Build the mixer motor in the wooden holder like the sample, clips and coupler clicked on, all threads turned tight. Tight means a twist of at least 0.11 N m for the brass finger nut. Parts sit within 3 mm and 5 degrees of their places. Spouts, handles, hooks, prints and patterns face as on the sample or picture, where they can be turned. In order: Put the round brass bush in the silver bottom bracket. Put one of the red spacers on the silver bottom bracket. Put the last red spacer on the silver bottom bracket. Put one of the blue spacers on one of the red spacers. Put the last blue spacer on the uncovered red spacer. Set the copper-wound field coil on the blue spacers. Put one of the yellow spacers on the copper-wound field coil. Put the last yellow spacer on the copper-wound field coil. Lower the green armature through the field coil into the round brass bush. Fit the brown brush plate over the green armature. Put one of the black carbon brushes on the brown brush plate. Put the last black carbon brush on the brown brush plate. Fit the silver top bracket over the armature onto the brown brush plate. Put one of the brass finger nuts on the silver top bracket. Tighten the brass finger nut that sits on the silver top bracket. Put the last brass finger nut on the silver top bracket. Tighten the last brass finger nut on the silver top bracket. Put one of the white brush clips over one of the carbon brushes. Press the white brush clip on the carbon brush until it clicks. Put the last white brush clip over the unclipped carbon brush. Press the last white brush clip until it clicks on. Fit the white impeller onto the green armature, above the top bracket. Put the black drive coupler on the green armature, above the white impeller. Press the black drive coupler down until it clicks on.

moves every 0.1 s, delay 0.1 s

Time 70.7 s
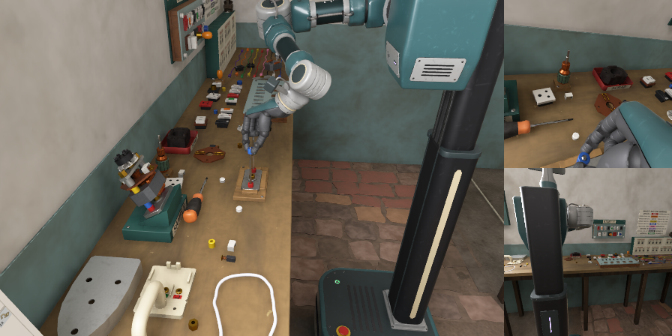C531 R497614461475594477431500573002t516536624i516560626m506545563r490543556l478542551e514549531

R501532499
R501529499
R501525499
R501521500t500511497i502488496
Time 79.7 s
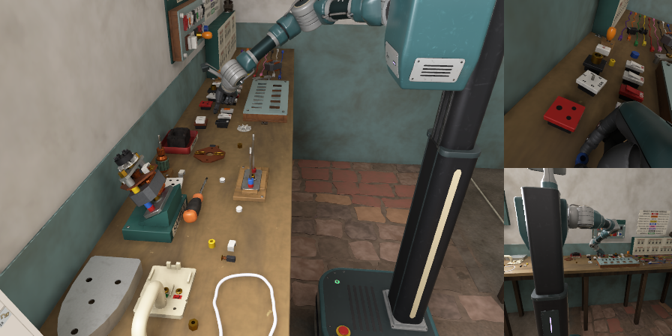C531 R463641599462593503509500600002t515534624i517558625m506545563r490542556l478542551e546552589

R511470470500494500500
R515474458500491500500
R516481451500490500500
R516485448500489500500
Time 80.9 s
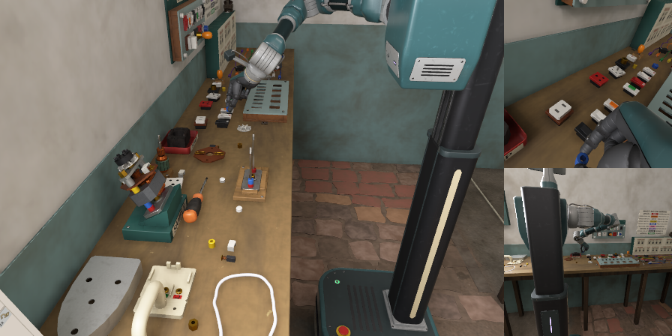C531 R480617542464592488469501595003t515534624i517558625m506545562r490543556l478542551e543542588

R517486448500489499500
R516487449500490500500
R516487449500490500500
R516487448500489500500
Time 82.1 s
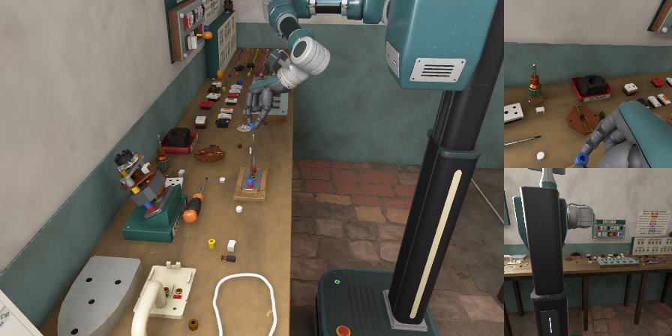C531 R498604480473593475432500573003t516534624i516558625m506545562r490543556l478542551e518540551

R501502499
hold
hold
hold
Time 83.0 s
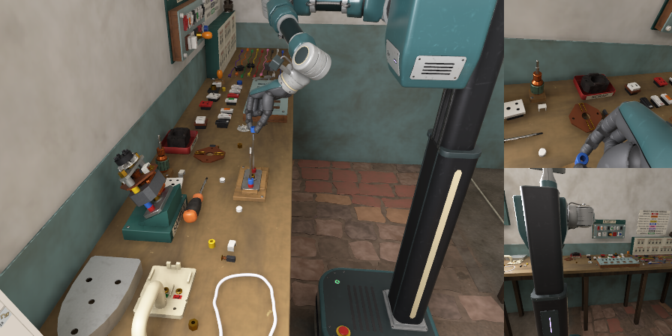C531 R499607480472593475431499572003t516534624i516558625m506545562r490543556l478542551e517537549

R500506499
R501505499
R501503499
hold
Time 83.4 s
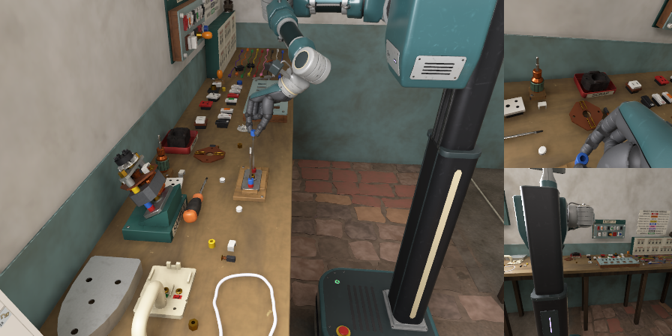C531 R499609480472593475431499572003t516534624i516558625m506545562r490543556l478542551e517539549

hold
hold
R501508499
R501517499
R501527499
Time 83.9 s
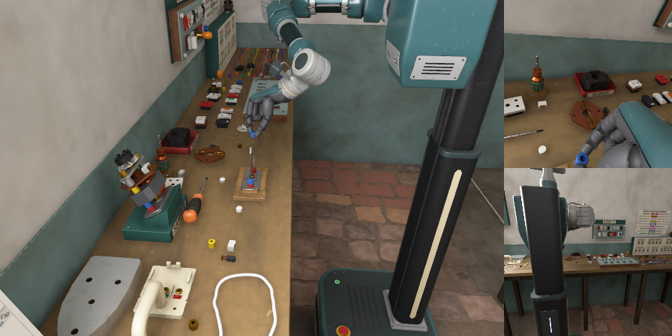C531 R499611480472593475431499572003t516534624i516558625m506545562r490543556l478542551e517540549

R501532499
R501532499
R502529499500501500500
R502526499
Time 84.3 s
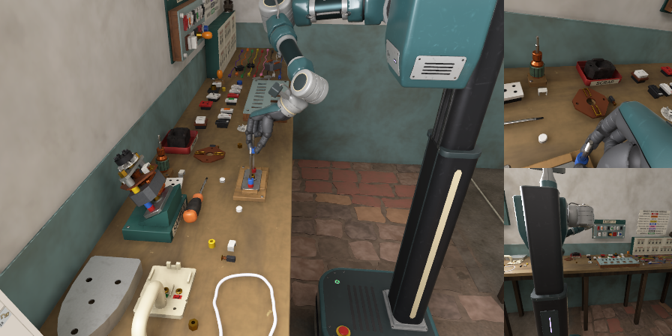C531 R499624480472593475431499572003t516534624i516558625m506545562r490543556l478542551e517548547

R501521499
R501516499
R501511499
R501505500
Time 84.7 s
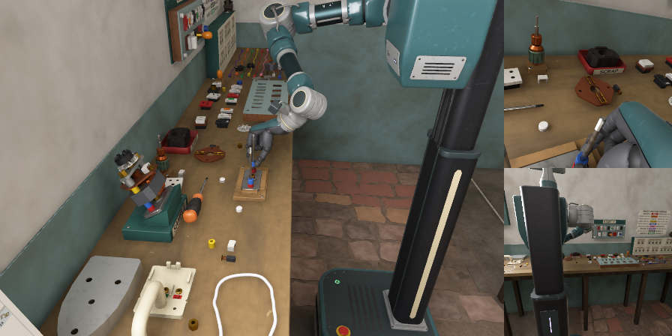C531 R499633480472593475431499573003t516534624i516558625m506545562r490543556l478542551e517554545

hold
R501500499t501509497i502489496
hold
Rt501507498i501492497
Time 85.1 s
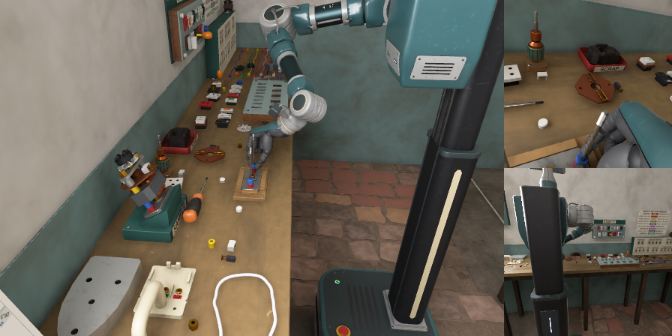C531 R499635481472593475432499573003t516534624i516558625m506545562r490543556l478542551e517555545

Rt500503499i500498499
R501499499500501500500t500499500i499501500
Ri500501500
Rt500498500i500502500
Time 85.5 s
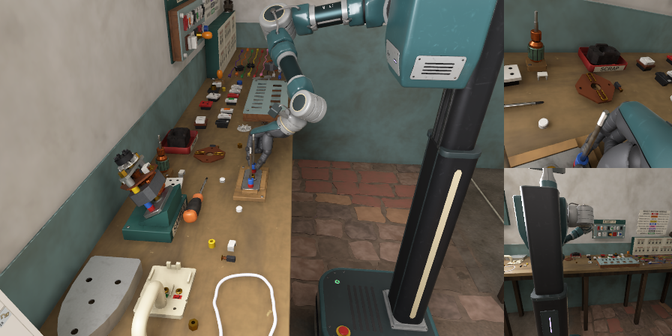C531 R499635480472593475432499573004t515533624i516559625m506545562r490543556l478542551e517555544

Rt500498500i500502500
Rt501497500i500504500
Rt500497500m500500502r500498502l500499501
R501499500t500497500i499503500m500499507r500498506l501498505
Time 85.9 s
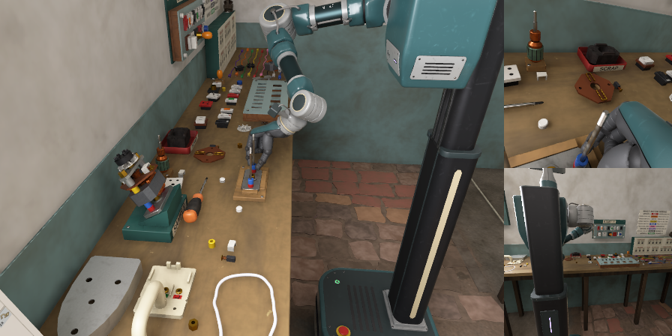C531 R499635480472593475432499573008t515530624i516562625m506545562r490543556l478542551e517555544

R503494502i499502500m500499508r500500505l500498504
R505486503m500498505r500500503l501498504
R506474503i500501500m500499504r500500502l501498503
R506463503m500499503r500500502l501499503
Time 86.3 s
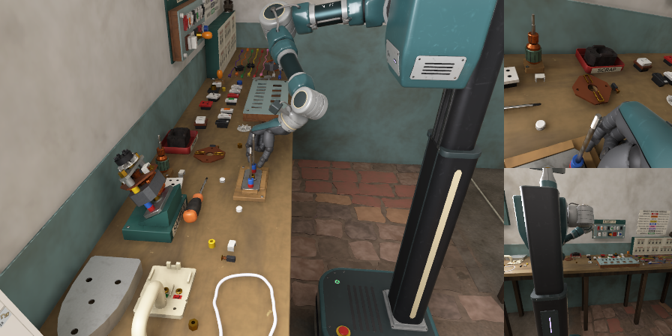C531 R500632482472593475432499573012t515528624i515565625m507543570r490541561l478540555e517553546

R504456502m500500502r500500502
R503455500m500501502r500500502
R501459499r500500502l500500501
R501465499r500500502l500500501
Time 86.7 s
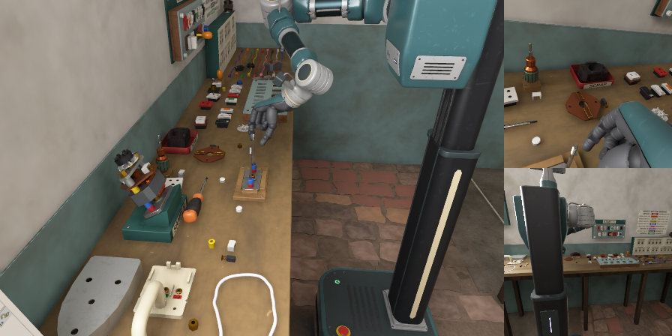C531 R502614483472593475432499573012t515528624i516566625m507543573r490541564l479538558e517543550

R501475499
R501484499r500499501l500501501
hold
R501498499
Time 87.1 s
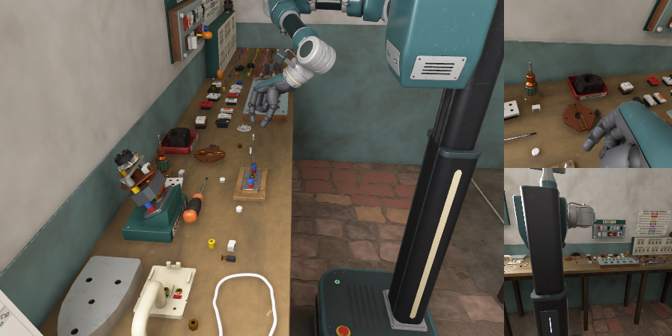C531 R502603483472593475432499573012t515528624i516566625m507543574r490541566l478539559e518536551

R501500499
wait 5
R501501498
hold
R501500499
hold
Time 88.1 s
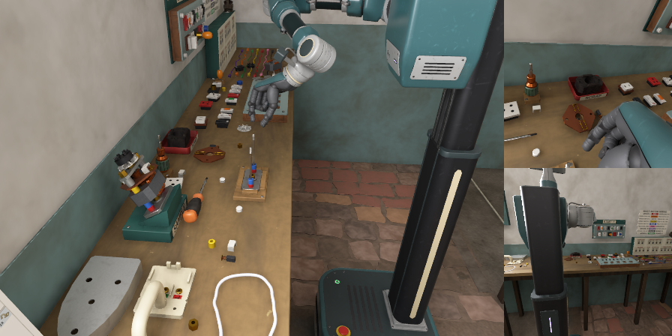C531 R502603482472593475432499573012t515528624i516566625m507543574r490540566l478539560e518536551

R500500503t499492500i499507500
R500501511t499487500i499513500
R499502523501500499500t500483500i500517500
R497502537502499498500t500482500i500517500
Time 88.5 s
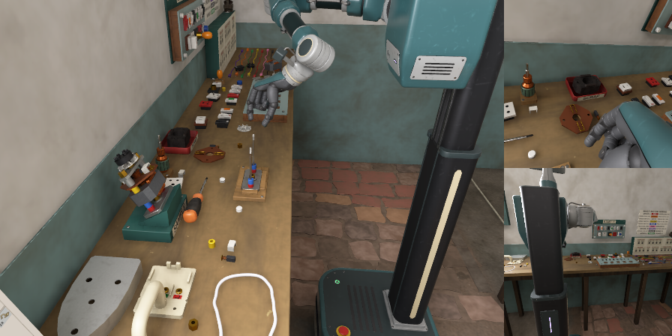C531 R501603486472593475432499573026t515518624i515576625m507544574r490540566l478539560e518535554

R496502547502499498500t500486500i500514500
R496502551502499498500t500491500
R496503551502500497500
R496503551503500497500
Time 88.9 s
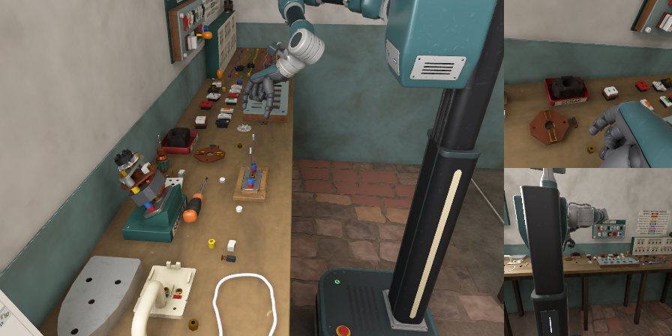C531 R500604507476594477431500572051t515502624i515592625m507544574r490540566l478539560e529532573

R496502551503500498500
R496502551503499498500
R496503551502499498500
R496503551502500498500
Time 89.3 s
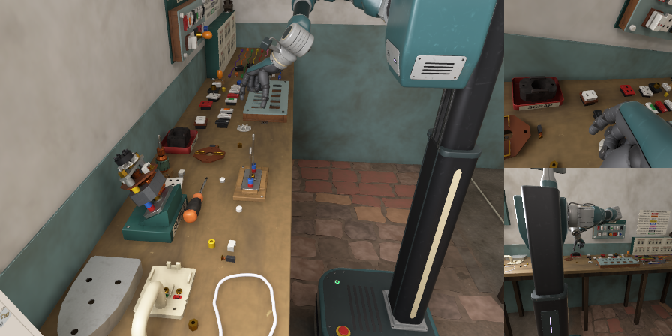C531 R498606530480596481430500572052t515501624i515592625m507544574r490540566l478539560e547530591

R495502551503500498500e549509527
R495502551503499498500e548510522
R496503552503500498500
R498502552502500498500
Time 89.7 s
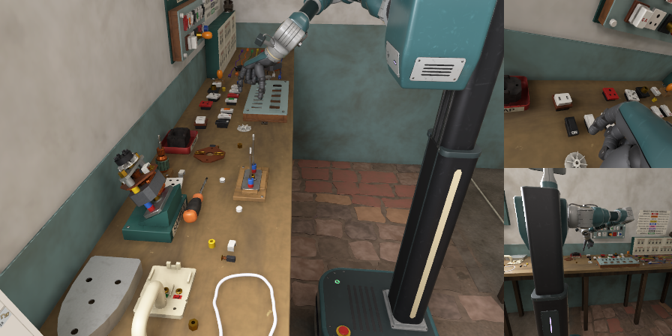C531 R496607553483597484430500571052t515501624i515592625m507544574r490540566l478539560e568533603

R500503551502500498500
R503503551503499498500
R506503551503499498500
R510502551503500498500
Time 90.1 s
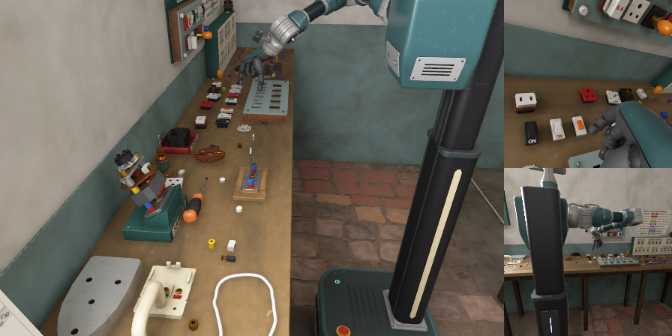C531 R496609576487598487429500571052t515501624i515592625m507544574r490540566l478539560e585536607

R512502551503500498500
R513502550503500498500
R514503550503500498500
R514503550503499498500
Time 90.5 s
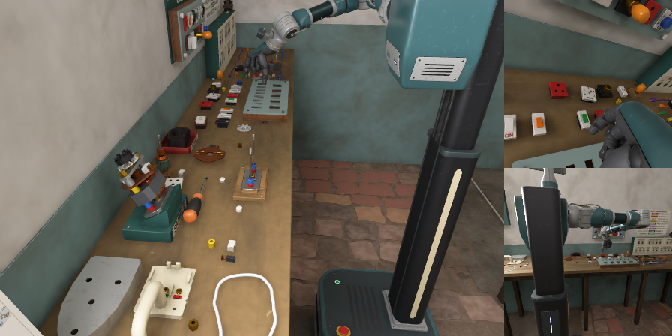C531 R501610598490599490429500571052t515501624i515592625m507544574r490540566l478539560e599539608

R514503550502499498500
R513503550502500498500
R513502550503500498500
R514502549503500498500
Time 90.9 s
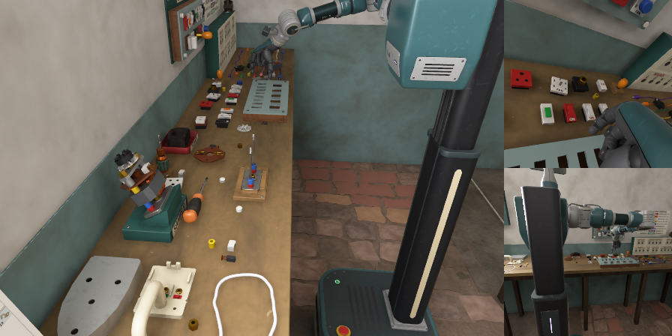C531 R507612621493600493428500570052t515501624i515592625m507544574r490540566l478539560e608541608

R514502549503500498500
R514503550503499498500
R513502548503499498500
R512502542503500498500
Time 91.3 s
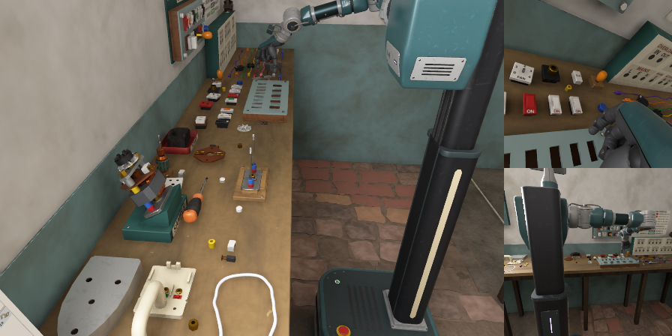C531 R513614643497600497428500569052t515501624i515592625m507544574r490540566l478539560e610541608

R509501532
R506500522502500499500
R504499512
hold
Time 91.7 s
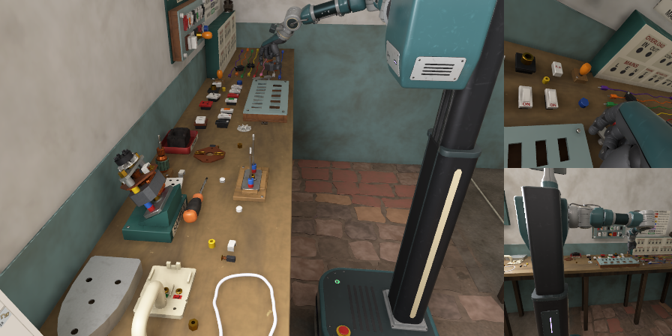C531 R517614656499600500428500569052t515501624i515592625m507544574r490540566l478539560e608540608

R501499499
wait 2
B500499500
B500495500
B500490500
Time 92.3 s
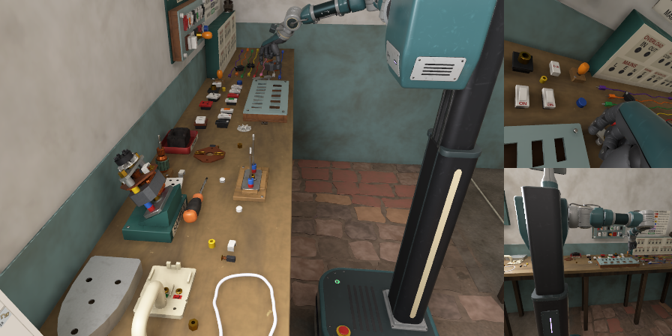C531 R517614657499600500428499569052t515501624i515592625m507544574r490540566l478539560e607540608

B500485500
B500480500
B500475500
B501471500
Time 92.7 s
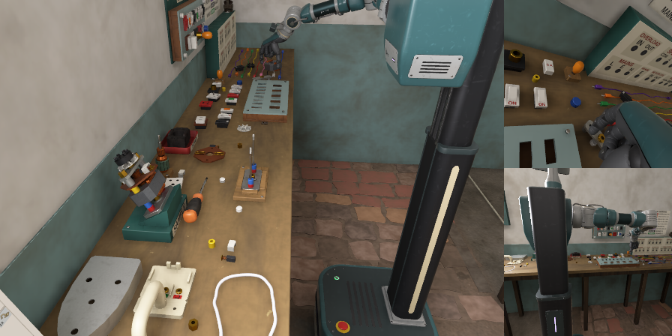C531 R517614663499600500428499569052t515501624i515592625m507544574r490540566l478539560e608540614

B501465499
B501460499
B500459499
B500458500
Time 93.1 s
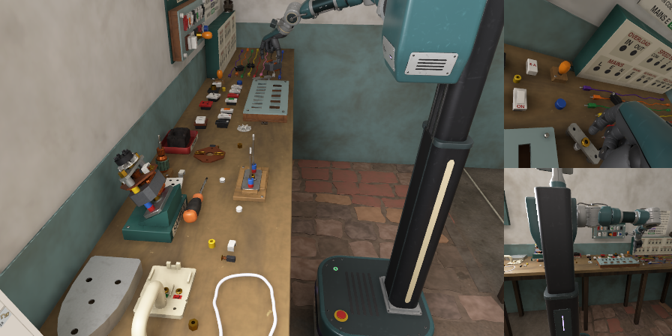C531 R518613675499600501428499569052t515501624i515592625m507544574r490540566l478539560e607540628

B500458500
B501457500
B501456500
B501455500
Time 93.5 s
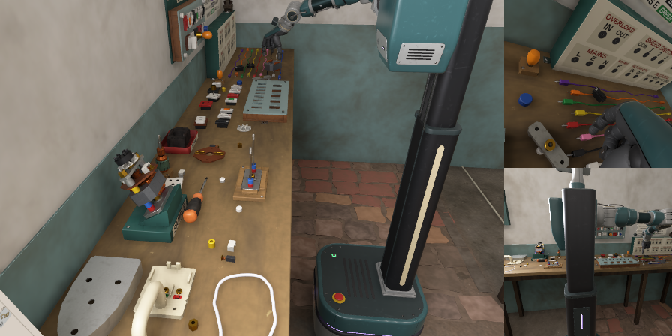C531 R521613695499600500428499569052t515501624i515592625m507544574r490540566l478539560e609540647

B500454500
B500455499
B501456499
B501458499
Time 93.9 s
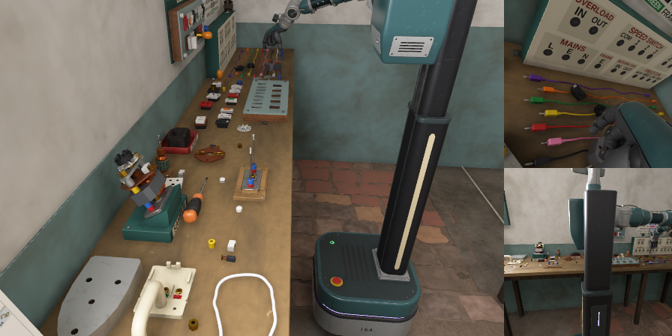C531 R522614715499600500428499569052t515501624i515592625m507544574r490540566l478539560e611540667

B501460500
B500462500
B500462500
B500467500
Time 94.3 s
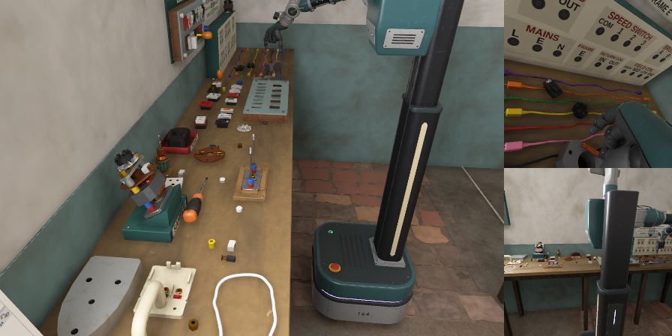C531 R524615734499600499428500570052t515501624i515592625m507544574r490540566l478539560e613540683

B501475500
B500481500
B500485500
B500489500
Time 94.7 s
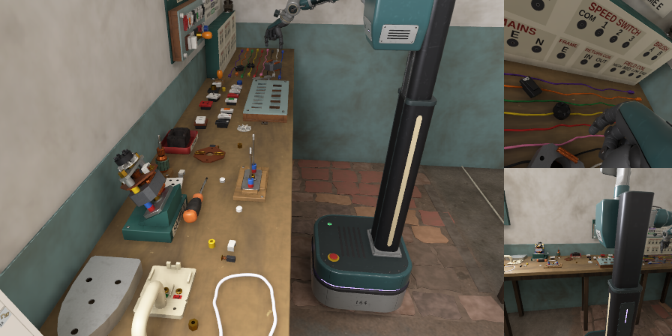C531 R525614745499600500428499570052t515501624i515592625m507544574r490540566l478539560e615540696

B500494500
hold
hold
hold
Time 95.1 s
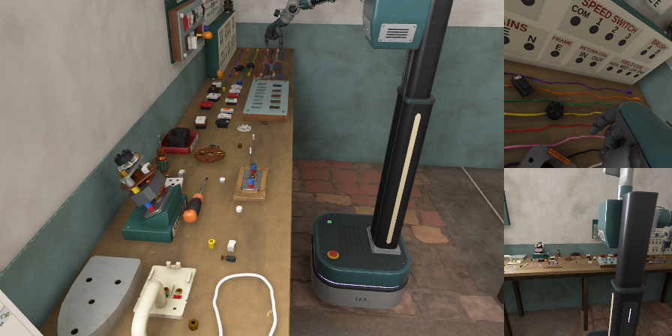C531 R525614748499600500428499569052t515501624i515592625m507544574r490540566l478539560e616540699

hold
hold
R501503498
R501506497
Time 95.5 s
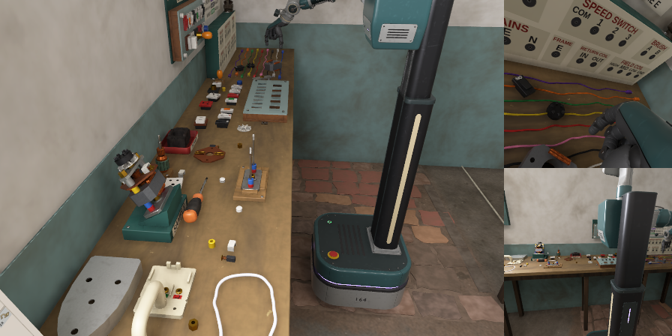C531 R525614748499600500428499569052t515501624i515592625m507544574r490540566l478539560e615540699

R501508497
R501509497500499500500
R501509497
R501509498
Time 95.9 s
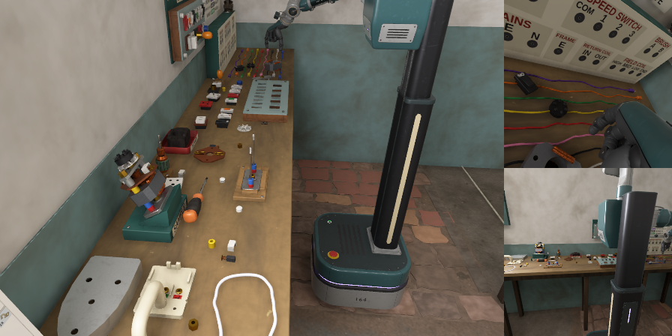C531 R525617748499600500428499569052t515501624i515592625m507544574r490540566l478539560e614540699

R501509498
R501509498
R501509498
R501509498
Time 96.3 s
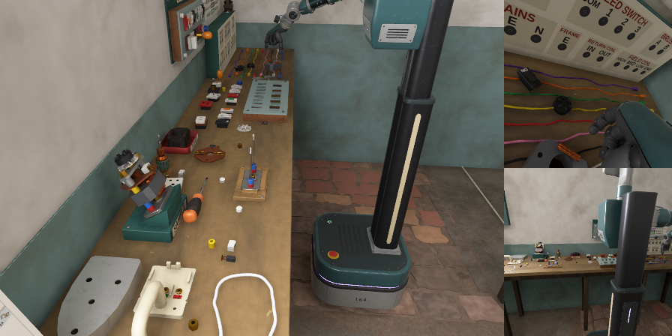C531 R525621747499600500427500569052t515501624i515592625m507544574r490540566l478539560e613540699

R501509498
R501507498
R501504499
hold
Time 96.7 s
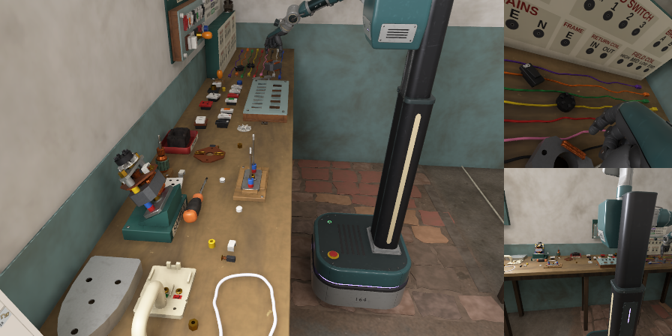C531 R525625747499600500427500569052t515501624i515592625m507544574r490540566l478539560e611540699

hold
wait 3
R501500497
hold
hold
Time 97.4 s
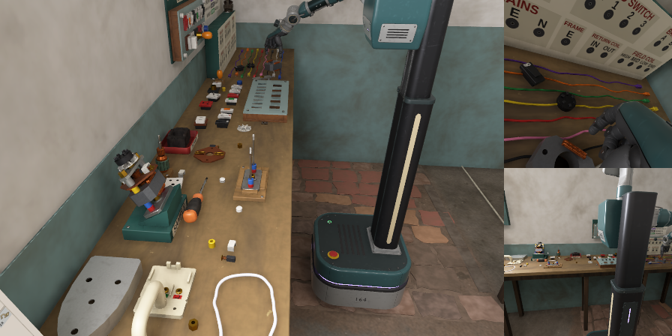C531 R525625747499600500427500569052t515501624i515592625m507544574r490540566l478539560e611540699

hold
Rm500500501
Rt500497500i502504501m499501512r500499505l501499501
Rt500492500i504509500m498510532r499502525l502495512
Rt500489499i505511499m498539546r497527550l499510538
Rt500491499i504508499m498559537r497556548l494543546
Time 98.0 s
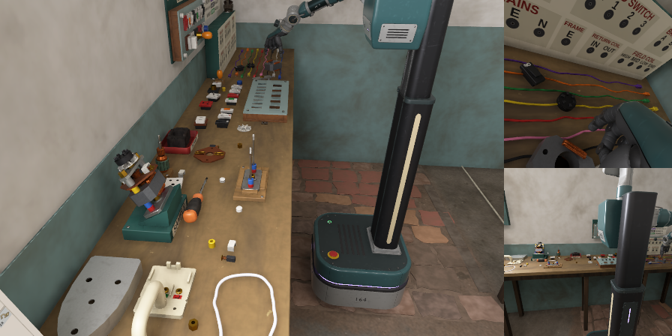C531 R525625747499600500427500569064t515495624i518599625m505548598r490539584l480535568e611540699

Rt500495499m500544517r499556527l492566527
Rm500525502r500540505l493550505
Rm500510499r500518498l499522495
Rr500509499l500509495
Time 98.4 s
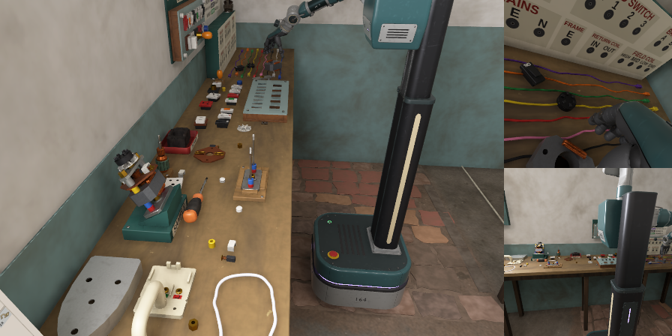C531 R525625747499600500427500569096t515488623i521605624m504602626r488601623l471598606e611540699

R501502498t500505501i500495501m500493500r500494499l501499501
R501506498t500511501i500490501m500488500r500488500l500496502
R501509499t500508501i500493501m500489500r500489500l500496502
R501510498t500505500i500496500m500496500r500496500l500497501
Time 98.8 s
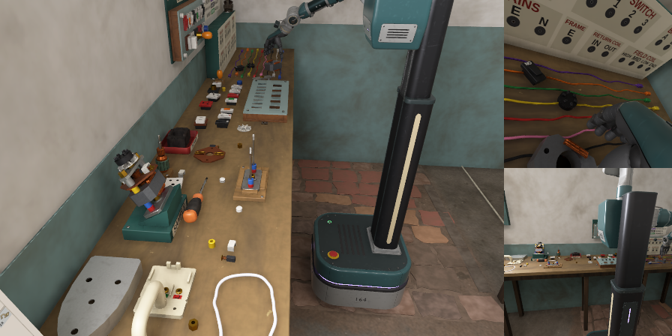C531 R525627747499600500427500569085t515496624i521597626m504595625r487596622l472598606e610541699

R500510498t500504500i500496500m500498500r500498500l500497501
R501511498t500510501i500495501m500498500r500499500l500498501
R501512498t500502500i501500500m500499500
R501513498t500506500i500498500m500498500
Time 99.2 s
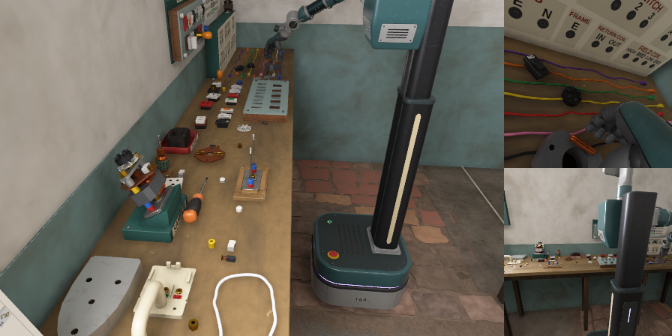C531 R525631747499600500427500569074t515504625i521593626m504592625r488593622l472595607e608541699

R501513498t501515500i500492500m500496500r500495500l500495502
R501512498t500502500i500498500m500495500l500496501
R501510498t500499500i500498500m500496500r500495500l500496501
Rt500496499i500499499l500498500
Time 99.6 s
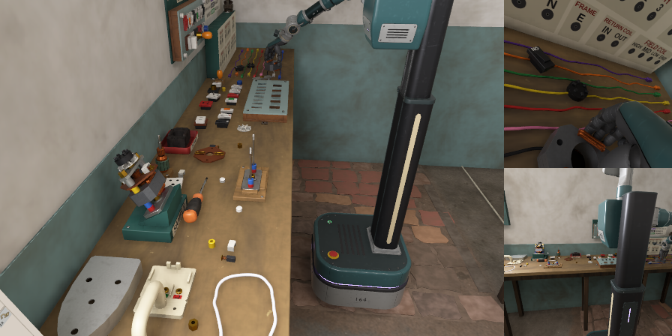C531 R525637747499600500427500569063t515510625i521589626m504588625r488588622l473589609e604542699

R501501498t500497500
Rt500499500i500501500
Rt500513499i500495500m500495499r500495500l499498499
Rt500501500i500497500m500498500r500498500l499504499
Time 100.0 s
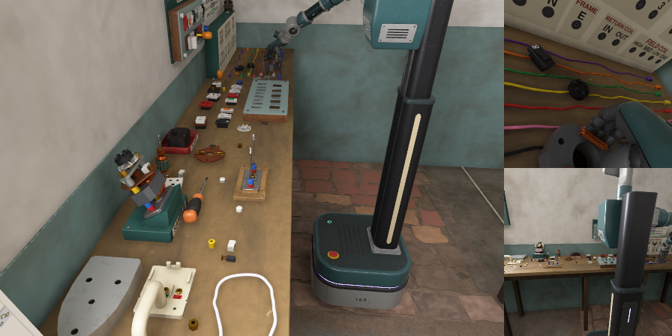C531 R525637747499600500427500569065t515507625i521588626m504586625r488587622l473585610e603542699

Rt500503500i500492500m500493500r500494500l500498499
Rt500498500i500489500m500490500r500495500l500492499
Rt501515498i500493499m500497499l500494499
Rt502532493i500488498m500495498r500496499
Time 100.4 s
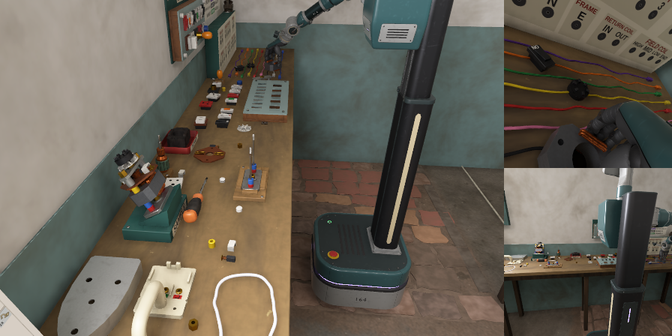C531 R525637747499600500427499569055t515509625i521579626m504579626r488580622l473579609e603542699

Rt504546487i500483497m500493498r500494499
Rt503543488i500481497m500491498
Rt503544487i499477496m500487498l500497500
Ri499476495
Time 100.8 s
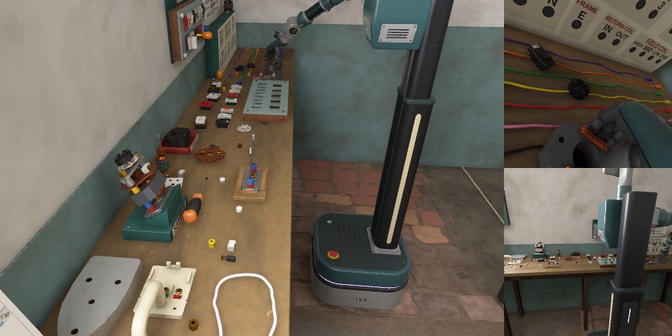C531 R525638747499600500427500569052t516514624i521581625m504581625r487581621l472580609e603542699

Rt502543486
hold
hold
R501492498
R501483496
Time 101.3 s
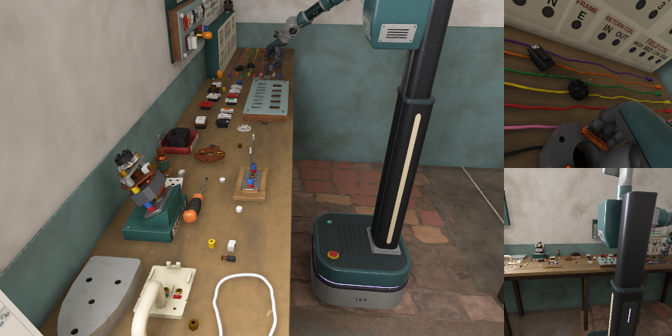C531 R525638747499600500427500569052t516514625i520581625m503581625r487581622l472577609e603542699

R499472483500499501500
R498465466500497501500
R496471453500496500500
R495481447500495500500
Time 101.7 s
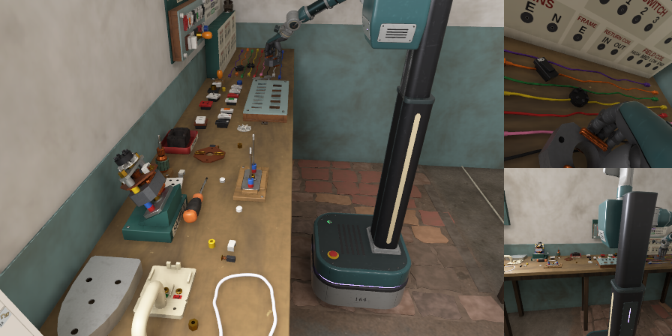C531 R525629741499600499426500567052t516514625i520581625m503581625r487581622l472577609e612541699

R495488445500495500500
R495490445500495500500t501543486r501493499
R496490445499495500500
R496489445499495500500
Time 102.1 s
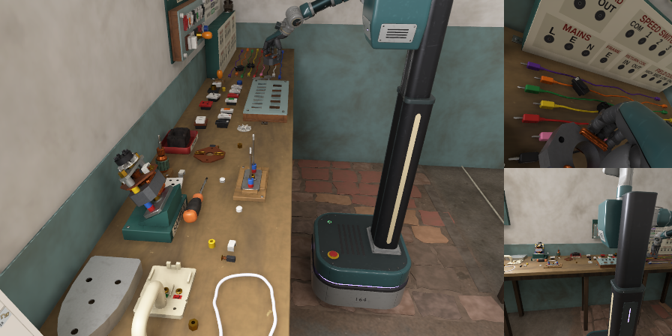C531 R522623718499600500422499562052t516514625i520581625m503581625r487581622l472577609e618540698

R496489445500495500500
R495489444500495500500
R495489445500495500500
R496489446499495500500t500543486m501486497
